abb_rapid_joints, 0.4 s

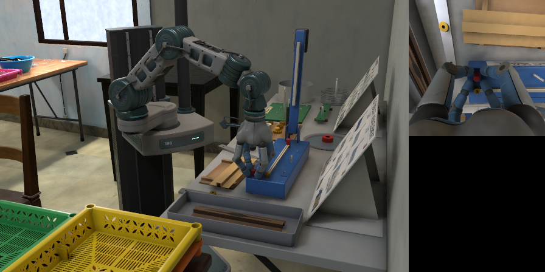R joints 54 -85 40 78 0 62 -54, 558 101 75, 0 0 -100, 10 99 0, 27, tips 0 -22 158, 23 0 158, 0 24 158, -24 0 158. Torso joints 532. Base. Camera 1571 -578 613, -84 43 -33, 46 89 -2
MoveAbsJ [54.2,-84.7,40.2,78.0,0.0,62.0,-53.7], vmax, fine, tool0;
g_MoveTo 27.1;
Set_thumb [0.0,-22.3,157.9];
Set_index [22.7,0.0,157.8];
Set_middle [0.0,23.8,157.9];
Set_ring [-24.3,0.0,158.0];
Set_torso [532.1];
Set_base [0.0,0.0,0.0];

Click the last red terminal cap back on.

g_MoveTo 10.4;
Set_thumb [0.0,-13.3,158.0];
Set_index [13.8,0.0,157.8];
Set_middle [0.0,14.9,157.7];
Set_ring [-15.5,0.0,157.8];
Set_base [0.2,0.0,0.0];
